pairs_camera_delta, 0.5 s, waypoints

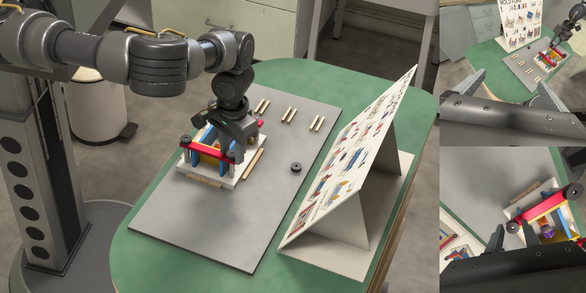R 28 15 1652, 0 73 68, -69 -50 53, 37. L 178 -474 1892, 23 96 -16, -96 19 -20, 110. Base. Camera 1246, -1 -73 -68

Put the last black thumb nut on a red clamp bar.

R: position x=+21 y=-29 z=-21 rotation rx=-0.1 ry=-18.7 rz=-17.4 | L: position x=+0 y=+0 z=+0 | base forward=+0 left=+0 turn_left=+0.0
